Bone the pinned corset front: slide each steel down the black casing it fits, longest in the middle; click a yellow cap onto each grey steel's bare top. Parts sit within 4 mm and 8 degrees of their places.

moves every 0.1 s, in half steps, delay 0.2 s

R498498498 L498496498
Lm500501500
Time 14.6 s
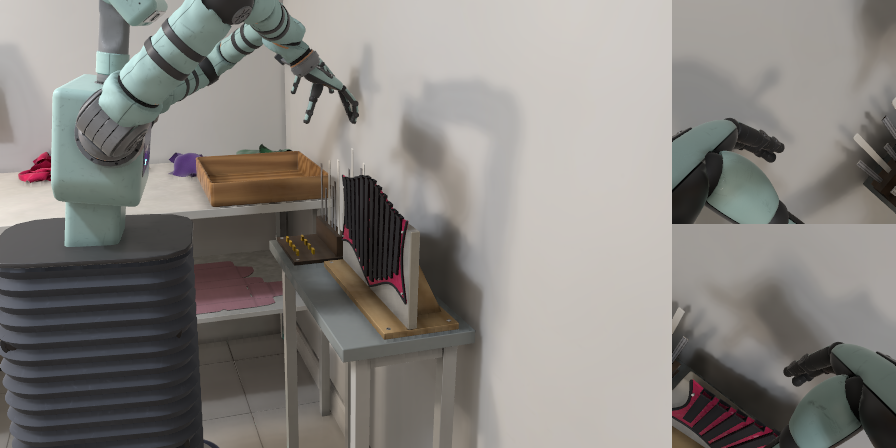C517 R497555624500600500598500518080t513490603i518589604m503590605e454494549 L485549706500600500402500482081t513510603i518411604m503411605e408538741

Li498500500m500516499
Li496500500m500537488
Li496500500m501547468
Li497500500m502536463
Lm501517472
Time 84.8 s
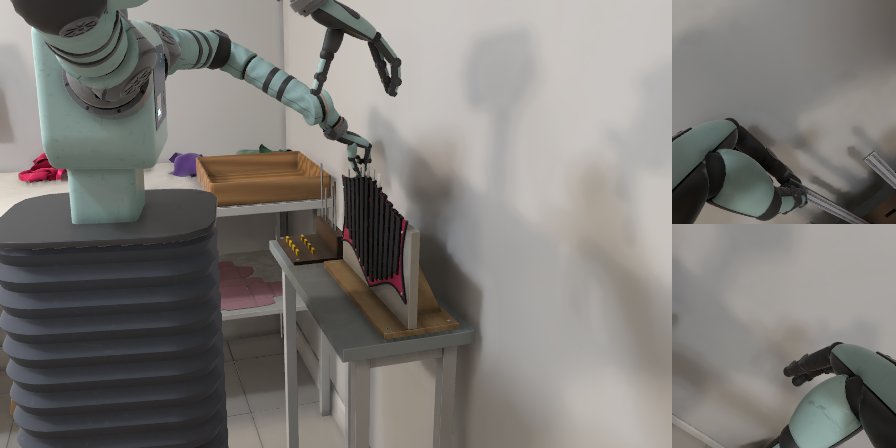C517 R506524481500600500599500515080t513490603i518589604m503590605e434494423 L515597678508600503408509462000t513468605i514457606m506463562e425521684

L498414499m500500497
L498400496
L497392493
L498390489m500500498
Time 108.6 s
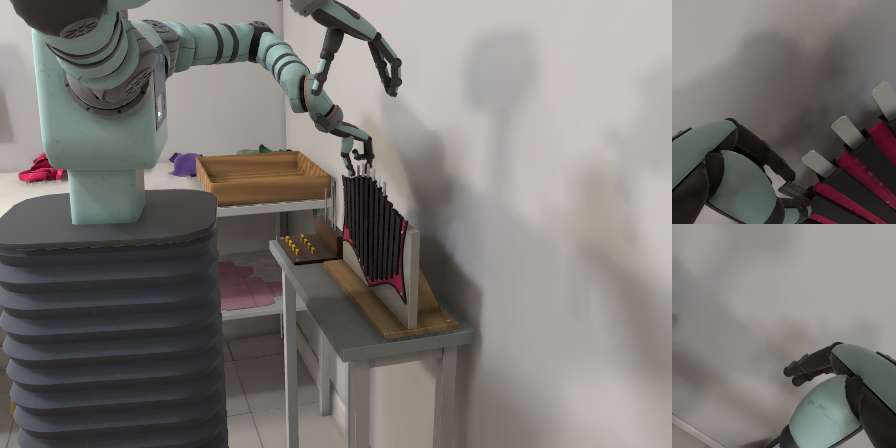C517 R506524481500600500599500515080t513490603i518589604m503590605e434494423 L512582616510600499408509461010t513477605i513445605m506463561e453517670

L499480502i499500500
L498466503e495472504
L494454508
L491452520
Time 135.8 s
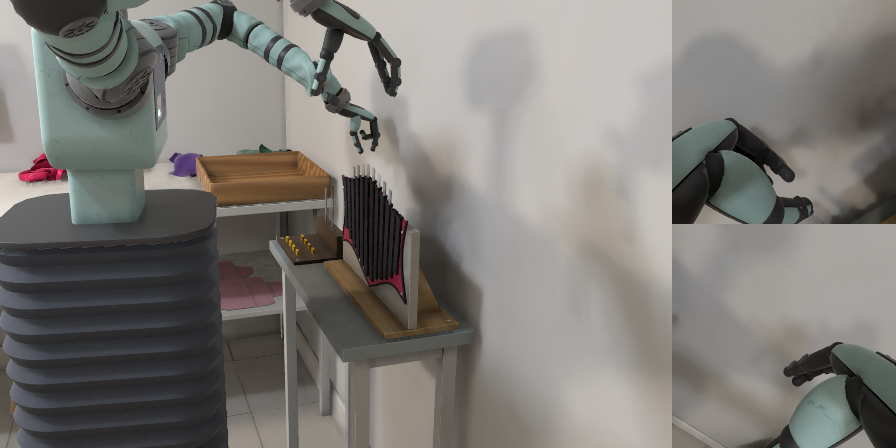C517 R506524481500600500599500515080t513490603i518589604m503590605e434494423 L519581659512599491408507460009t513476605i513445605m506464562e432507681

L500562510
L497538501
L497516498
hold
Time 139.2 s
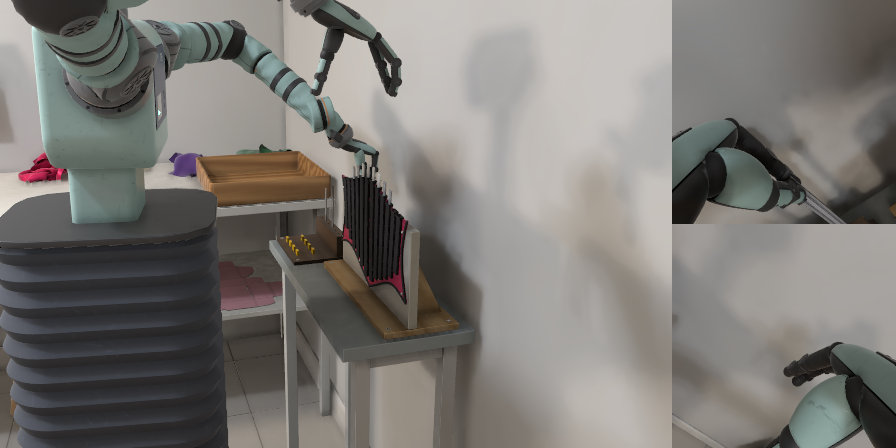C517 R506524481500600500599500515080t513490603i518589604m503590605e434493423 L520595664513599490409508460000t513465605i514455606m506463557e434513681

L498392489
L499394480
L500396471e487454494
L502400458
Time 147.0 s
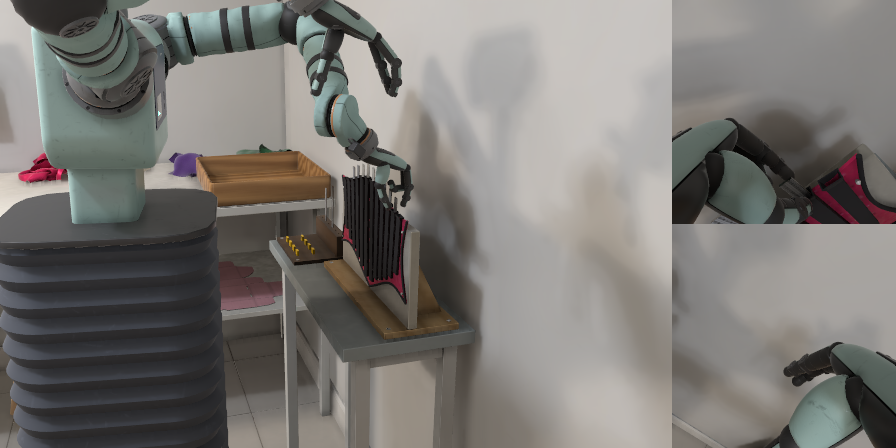C517 R506524481500600500599500515080t513490603i518589604m503590605e434493423 L528586564510600498408508461009t513476604i513445605m505464562e480505616

L497446505
L491440523
L484446547t500499500
L479458573503500499500
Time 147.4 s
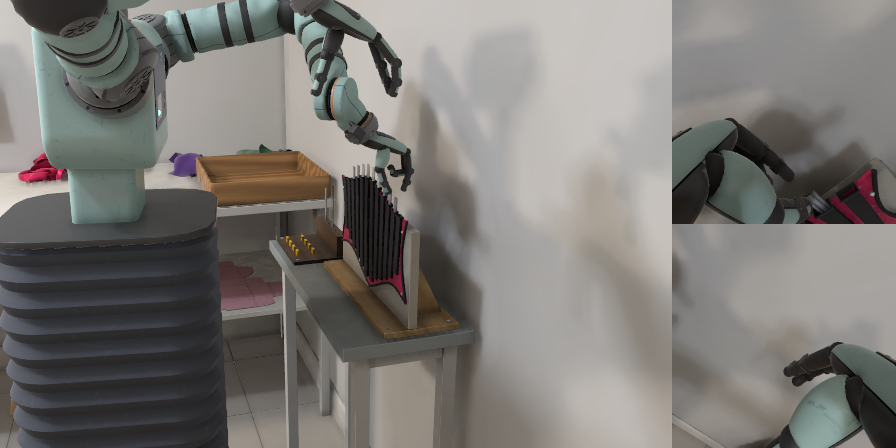C517 R506524481500600500599500515080t513490603i518589604m503590605e434493423 L527575565510599498408508461010t513476604i513445605m505464563e479497619

L475472592
L471484602
L469492605
L469496605503498502500
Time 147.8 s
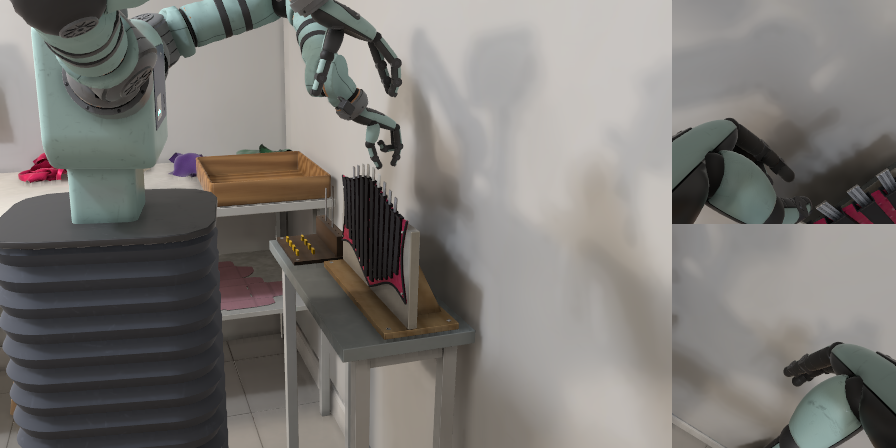C517 R506524481500600500599500515080t513490603i518589604m503590605e434493423 L522569584511599498408509462009t513475604i513445605m505464563e472491636

L469498605e448494583
L469500605503500502500e441494578
L469500605
L470498603
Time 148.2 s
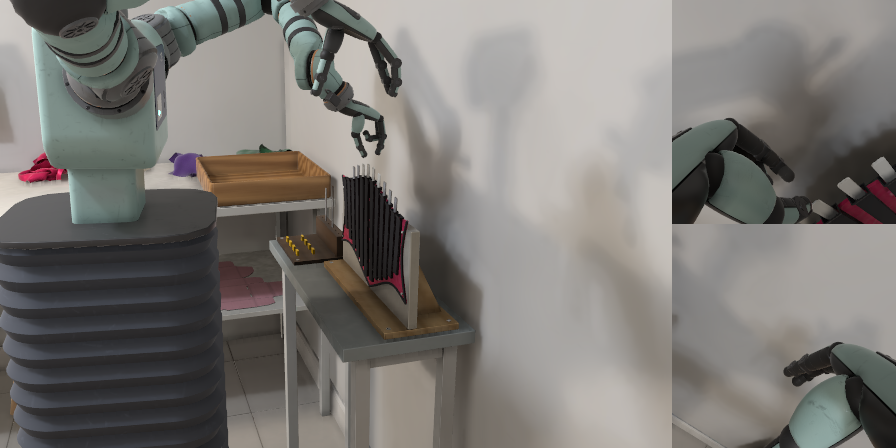C517 R506524481500600500599500515080t513490603i518589604m503590605e434494423 L517569604510599500408509461009t513475604i513445605m505464563e464490651

L470500603502500501500
L470504603
L470508603502498501500
L471510602504498501500e420508545
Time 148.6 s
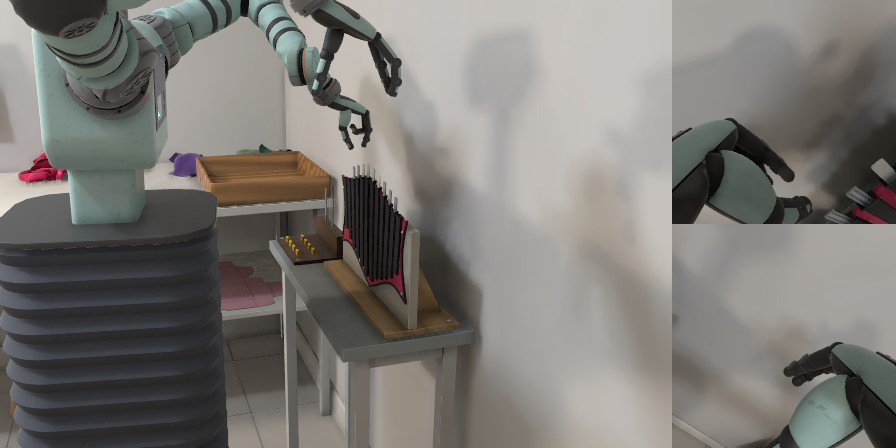C517 R506524481500600500599500515080t513490603i518589604m503590605e434494423 L510570629509600501408509462009t513475604i513445605m505464563e443492671

L471516602e425510535
L472524597e432514528
L471532594
L474542591502500501500
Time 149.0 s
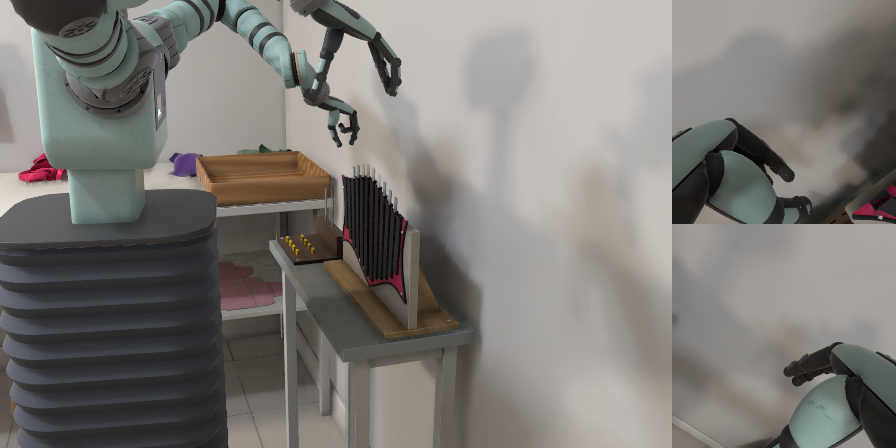C517 R506524481500600500599500515080t513490603i518589604m503590605e434494423 L504574652509600502408509461009t513475604i513445605m505464563e426495680

L476556583
L481568567
L485576546
L490566525
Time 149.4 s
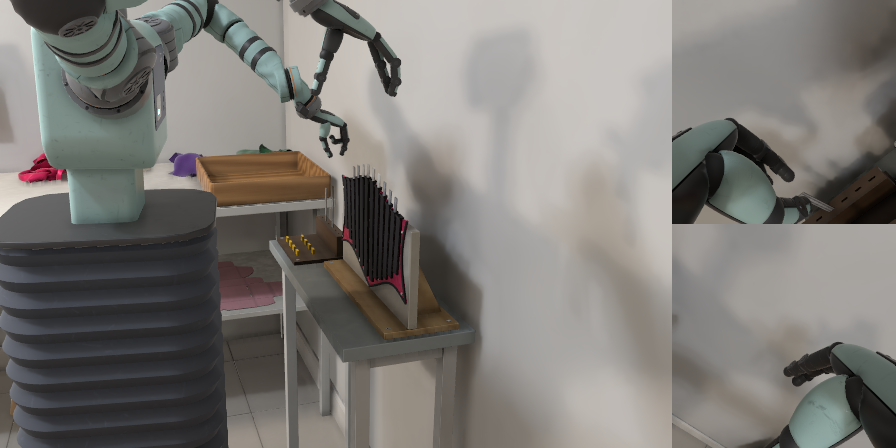C517 R506524481500600500599500515080t513490603i518589604m503590605e434494423 L499587670508600503408509462009t513475604i513445605m505464563e419500683

L496544509
L497522501
L497506498
hold
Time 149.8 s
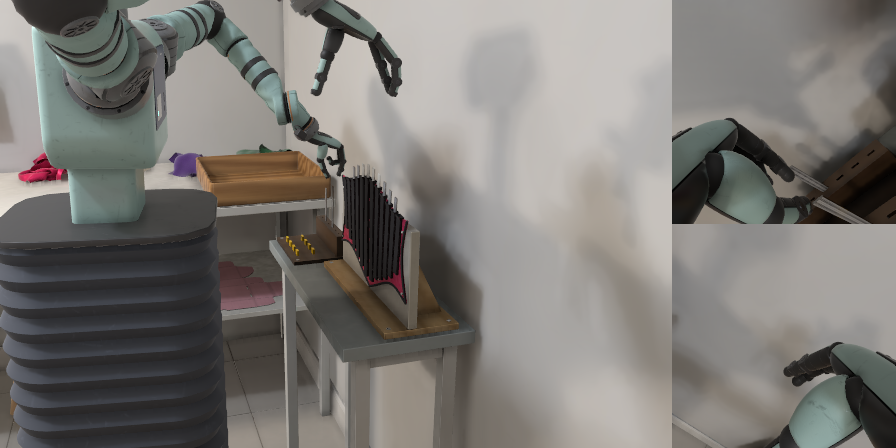C517 R506524482500600500599500515080t513490603i518589604m503590605e434494423 L498597673508600503408509462009t513475604i513445605m505464563e422505683

hold
hold
hold
hold
L499496497
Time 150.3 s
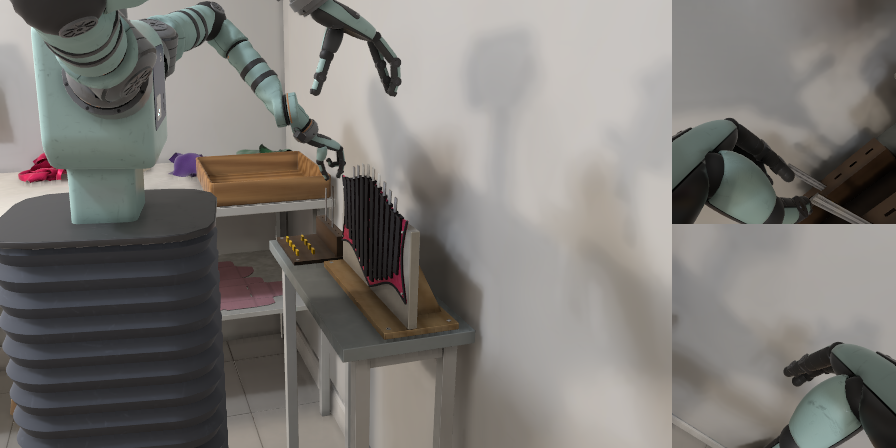C517 R506524481500600500599500515080t513490603i518589604m503590605e434494423 L498598673508600503408509462009t513475604i513445605m505464563e423505683

hold
hold
hold
L498508499
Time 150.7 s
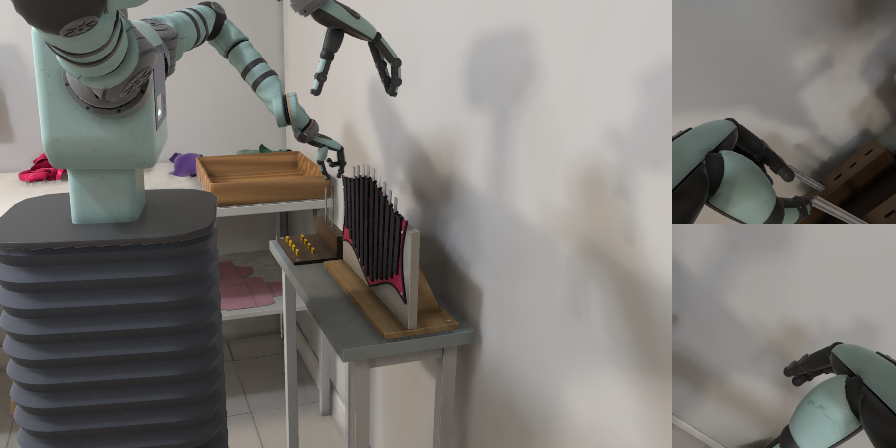C517 R506524481500600500599500515080t513490603i518589604m503590605e434494423 L498598673508600503408509462009t513475604i513445605m505464563e423505683

L498518499e517508497
L498528499
L498532499
L496530499
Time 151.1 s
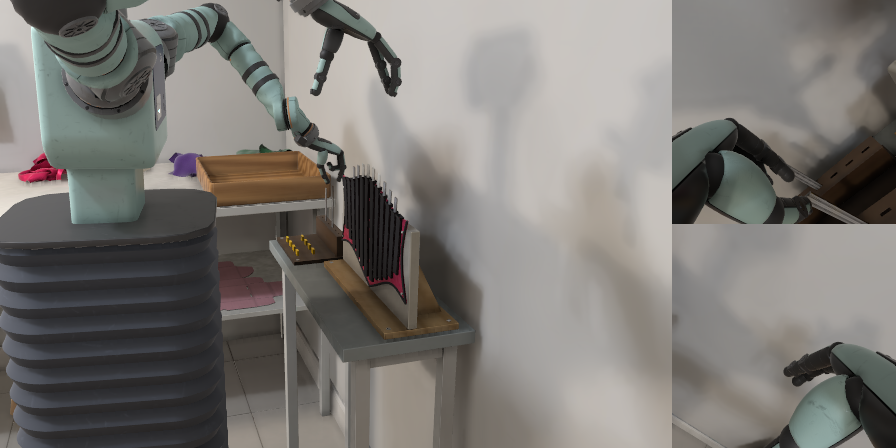C517 R506524481500600500599500515080t513490603i518589604m503590605e434494423 L498601673509600503408509462009t513475604i513445605m505464563e424506683

L497520501
L498510499
hold
hold
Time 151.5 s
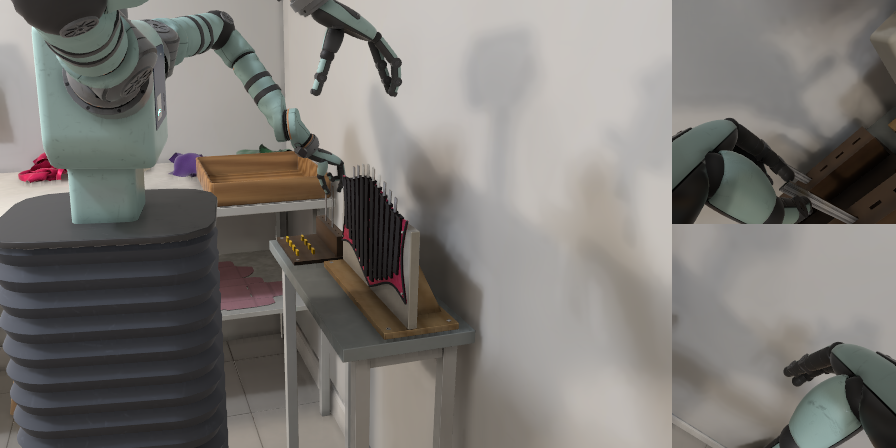C517 R506524481500600500599500515080t513490603i518589604m503590605e434494423 L498607673508600503408509462009t513475604i513445605m505464563e427510683

Lt500498500i500501500
Lt500496500i500503500
hold
Lt500496500i500504500
Lt499497500i500504500
Lt499497500i500504500
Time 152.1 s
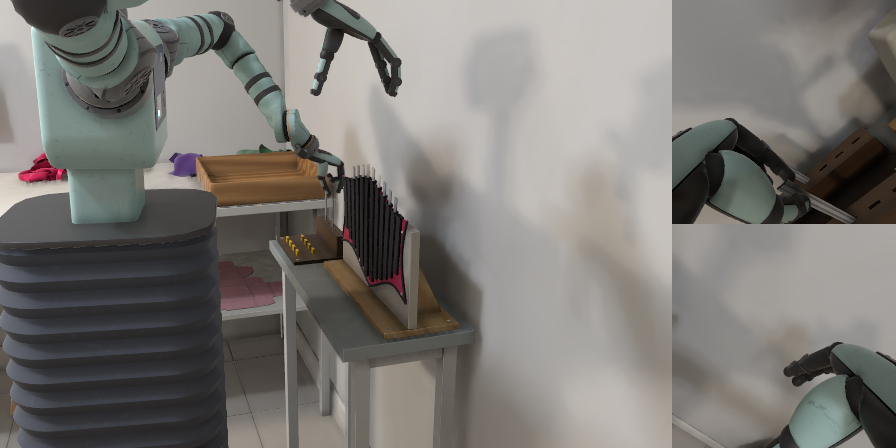C517 R506524481500600500599500515080t513490603i518589604m503590605e434494423 L498608673508600503408509462004t513472604i513448605m505464563e427511683

Lt500497500i501504500
Lt500496500i500504500
Li500504500
Lt500496500i500504500
